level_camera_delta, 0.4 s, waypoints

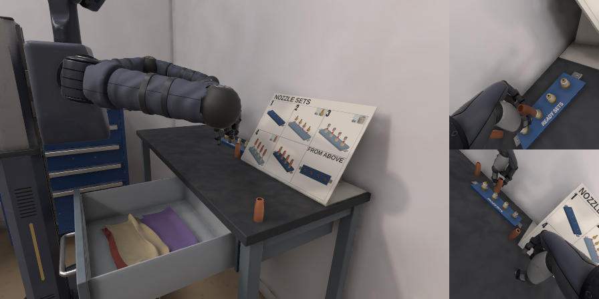R 9 255 936, 0 100 0, 79 0 62, 21, tips 15 22 124, 15 72 126, 7 43 73, -10 40 66, -21 39 60. L 47 256 1212, 0 100 -1, -96 0 -26, 8, tips 16 -30 124, 16 -62 125, 7 -45 63, -10 -43 56, -22 -42 51. Base. Camera 1147, 1 30 96, 100 -3 0

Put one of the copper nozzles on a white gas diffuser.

R500500501500500500501t500500500i500500500m500500500r500500500l500500500 L503503498500500499492t501488497i502511497m500500500r499500500l500500500 B500500500
